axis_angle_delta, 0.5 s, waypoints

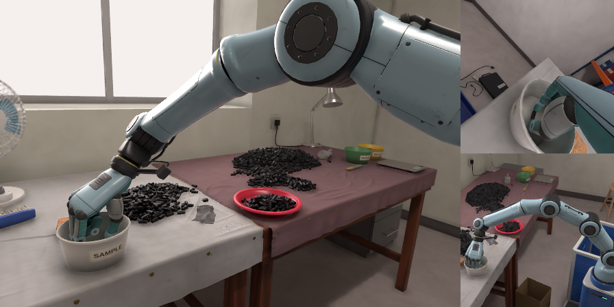R 635 -699 23, 4 -9 -99, 94 33 0, 9, tips 18 37 148, 18 75 149, 8 52 85, -12 48 76, -25 47 68. Camera 665 -79 360, -47 -86 -22, -88 47 4

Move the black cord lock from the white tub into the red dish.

position: -0.5 -0.1 8.8; gripper: 0.5; thumb: 0.0 0.2 -0.1; index: 0.0 -0.2 0.0; middle: 0.0 0.0 0.0; ring: 0.0 0.0 0.0; little: 0.0 0.0 0.0
